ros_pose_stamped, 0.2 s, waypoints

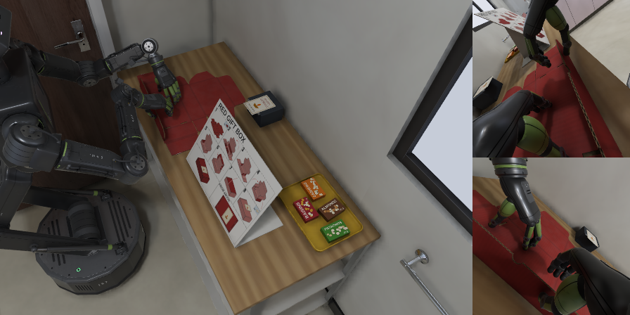R 473 40 59, 13 1 -99, 98 14 13, 38, tips 18 23 124, 21 77 125, 4 76 125, -12 77 122, -27 79 109. L 538 180 15, 1 -2 -100, -21 98 -2, 93, tips 16 6 125, 21 -98 126, 3 -105 125, -13 -103 122, -28 -101 104. Base. Camera 284 -1075 1188, 27 55 -79, 91 -41 3
right_pose: {position: {x: 0.4733, y: 0.0398, z: 0.0585}, orientation: {x: 0.654, y: 0.754, z: 0.046, w: 0.044}}
right_gripper: {position: 0.0382}
right_thumb: {thumb_x: 0.0177, thumb_y: 0.0232, thumb_z: 0.1237}
right_index: {index_x: 0.0209, index_y: 0.0765, index_z: 0.1249}
right_middle: {middle_x: 0.0041, middle_y: 0.0762, middle_z: 0.1249}
right_ring: {ring_x: -0.0124, ring_y: 0.0769, ring_z: 0.1218}
right_little: {little_x: -0.0273, little_y: 0.0788, little_z: 0.1095}
left_pose: {position: {x: 0.5376, y: 0.1796, z: 0.0155}, orientation: {x: -0.105, y: 0.994, z: -0.010, w: 0.005}}
left_gripper: {position: 0.0931}
left_thumb: {thumb_x: 0.0158, thumb_y: 0.0064, thumb_z: 0.1247}
left_index: {index_x: 0.0209, index_y: -0.0984, index_z: 0.1264}
left_middle: {middle_x: 0.0029, middle_y: -0.1049, middle_z: 0.1249}
left_ring: {ring_x: -0.0125, ring_y: -0.1029, ring_z: 0.1216}
left_little: {little_x: -0.0283, little_y: -0.1013, little_z: 0.1040}
base: {forward: 0.0000, left: 0.0000, turn_left: 0.000}

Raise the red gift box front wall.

right_pose: {position: {x: 0.4458, y: 0.0132, z: 0.0558}, orientation: {x: 0.643, y: 0.764, z: 0.032, w: 0.033}}
right_gripper: {position: 0.0385}
right_thumb: {thumb_x: 0.0161, thumb_y: 0.0235, thumb_z: 0.1238}
right_index: {index_x: 0.0209, index_y: 0.0767, index_z: 0.1249}
right_middle: {middle_x: 0.0041, middle_y: 0.0765, middle_z: 0.1250}
right_ring: {ring_x: -0.0124, ring_y: 0.0774, ring_z: 0.1217}
right_little: {little_x: -0.0272, little_y: 0.0787, little_z: 0.1095}
left_pose: {position: {x: 0.5347, y: 0.1800, z: 0.0050}, orientation: {x: -0.100, y: 0.995, z: -0.002, w: -0.004}}
left_gripper: {position: 0.0781}
left_thumb: {thumb_x: 0.0150, thumb_y: 0.0008, thumb_z: 0.1261}
left_index: {index_x: 0.0210, index_y: -0.1008, index_z: 0.1255}
left_middle: {middle_x: 0.0043, middle_y: -0.1028, middle_z: 0.1260}
left_ring: {ring_x: -0.0126, ring_y: -0.1029, ring_z: 0.1215}
left_little: {little_x: -0.0283, little_y: -0.1014, little_z: 0.1042}
base: {forward: -0.0001, left: 0.0001, turn_left: 0.000}
